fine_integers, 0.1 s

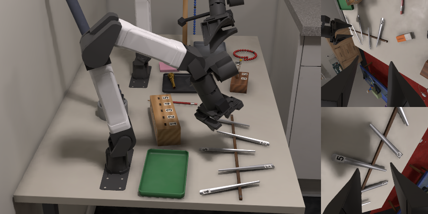R 342 -174 87, 44 15 -89, 71 55 44, 55. L 314 161 186, 9 -78 -62, 37 60 -71, 55. Camera 269 -1410 815, -7 87 -48, 100 7 -1
34177,-17384,8667,12602,24627,4830,5500,31441,16127,18612,4349,25871,-12230,5500

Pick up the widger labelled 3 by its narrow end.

34481,-16112,8270,10977,25130,3622,5500,31659,14428,18912,4953,26076,-12616,5500
